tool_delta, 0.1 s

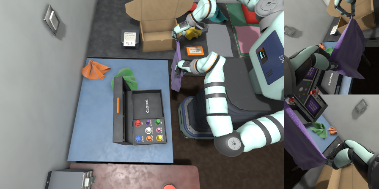R 202 665 608, 0 100 0, -100 0 -8, 0, tips 12 26 104, 18 36 103, 5 34 103. L 204 665 398, 0 100 0, 83 0 -56, 0, tips 15 -33 105, 18 -43 106, 2 -38 106. Base. Camera 870, 2 92 39, 100 -2 0

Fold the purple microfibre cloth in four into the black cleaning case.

R494501523500500505500t503523491i497487493m499496498 L504496522500500500500t500478490i498515493m502506496 B500500500
